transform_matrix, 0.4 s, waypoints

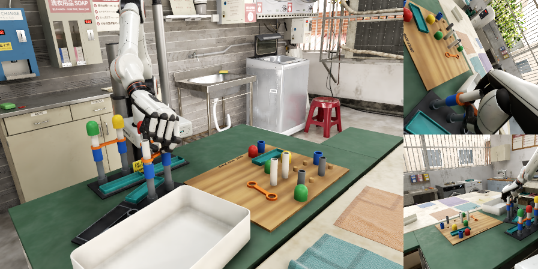R 647 -178 970, 22 -28 -93, 85 52 4, 0, tips 25 51 155, 26 80 157, 9 64 90, -14 61 80, -31 59 73. Base. Camera 1417 -451 1317, -82 46 -34, 50 86 -6
matrix: -0.475 0.852 0.221 0.647 0.804 0.522 -0.284 -0.178 -0.357 0.043 -0.933 0.970; gripper: 0.000; thumb: 0.025 0.051 0.155; index: 0.026 0.080 0.157; middle: 0.009 0.064 0.090; ring: -0.014 0.061 0.080; little: -0.031 0.059 0.073
base: 0.000 0.000 0.000

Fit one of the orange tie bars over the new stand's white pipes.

matrix: -0.475 0.851 0.222 0.646 0.804 0.523 -0.283 -0.178 -0.357 0.044 -0.933 0.964; thumb: 0.025 0.054 0.154; index: 0.026 0.078 0.155; middle: 0.009 0.063 0.093; ring: -0.014 0.060 0.082; little: -0.031 0.058 0.074
